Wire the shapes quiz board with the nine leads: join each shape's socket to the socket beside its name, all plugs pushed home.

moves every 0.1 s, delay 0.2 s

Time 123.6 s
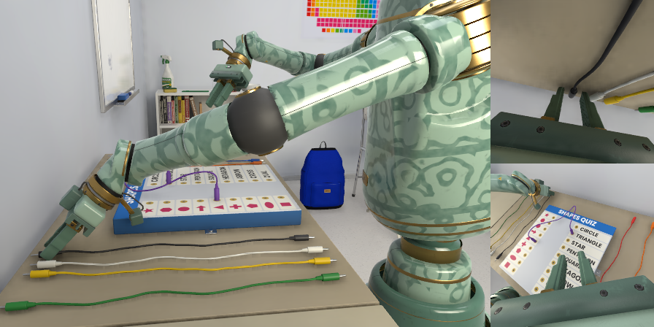C515 R478536530454570446424500566021e563515597 L412589419432570479528500404029e507525393

L501504500500500499471
hold
hold
hold
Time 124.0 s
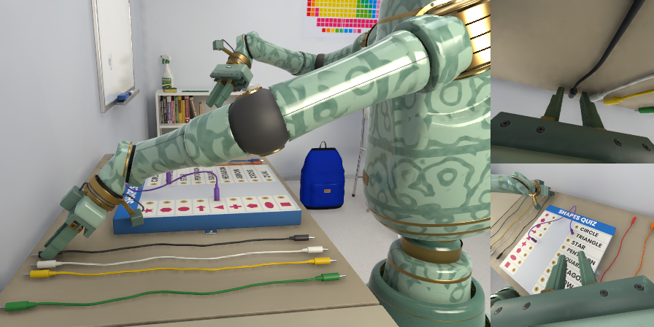C515 R478536530454570446425500566021e563515597 L412589420432570480528501404010e507525393

L501502496
L503491497500498497500
L505477499501495495500e495484494
L510466503503489492500
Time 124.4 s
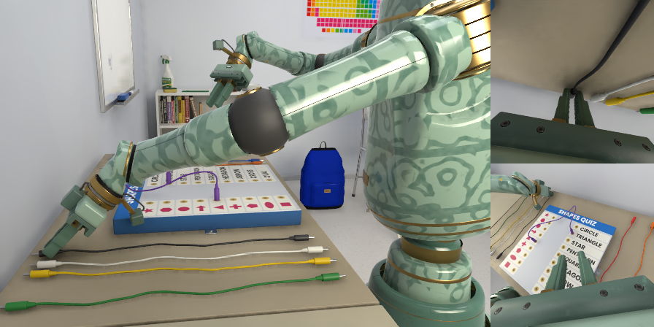C515 R478536530454570446425500566021e563515597 L412589419432571480529500404010e507525392

L517464506505483487500
L524467509507481484500
L528472509508481484500
L529476508509481486500
